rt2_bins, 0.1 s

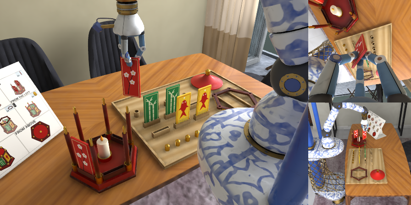R 484 187 1045, 0 1 -100, 69 -73 -1, 0, tips 0 -11 145, 5 4 144, -5 4 145. Base. Camera -162 483 1366, 71 -42 -57, -52 -86 -1

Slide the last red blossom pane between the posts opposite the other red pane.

0 121 143 121 128 129 116 192 128 128 128 128 128 128 128 128 128 128 128 128
